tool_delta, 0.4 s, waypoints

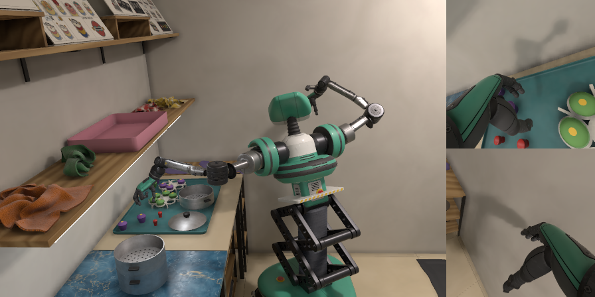R 502 540 2257, 0 100 1, -41 -1 91, 96, tips 15 -12 123, 21 106 124, 4 106 125, -13 107 122, -28 104 102. L -453 806 1705, 0 100 0, 96 0 28, 54, tips 15 -12 124, 24 -81 126, 6 -82 125, -10 -39 63, -21 -39 58. Base. Camera 885, -2 31 95, 100 8 0

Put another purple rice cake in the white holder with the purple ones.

R500500501500500500500 L396371509501500513503t500502500i500498500m500498500r500499503l500501501 B500500500
